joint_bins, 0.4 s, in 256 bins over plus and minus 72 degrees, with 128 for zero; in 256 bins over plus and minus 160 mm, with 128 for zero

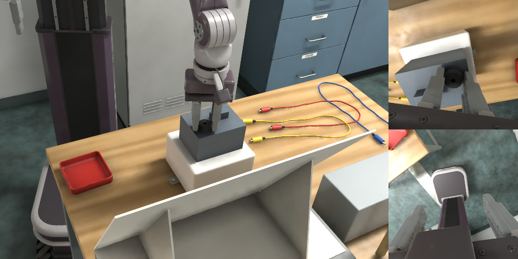R joints -19 12 24 117 0 27 19, 349 -85 291, -1 0 -100, 0 -100 0, 94. L joints 21 61 11 62 0 45 158, 545 373 178, 0 0 -100, -3 -100 0, 30. Torso joints 905. Camera 1278 253 777, -76 10 -64, 8 99 7

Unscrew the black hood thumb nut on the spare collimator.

128 128 128 128 128 128 128 255 128 128 128 128 128 129 132 108 128
